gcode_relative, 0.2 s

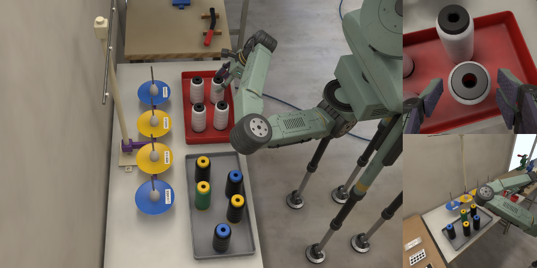R 546 -279 115, 49 -18 -85, -36 -93 0, 66. Camera 831 742 1249, -12 -57 -81, -98 18 2

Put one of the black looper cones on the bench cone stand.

G91 G1 X-16.7 Y17.7 Z33.9 A0.1 B0.4 C0.9 S66.2
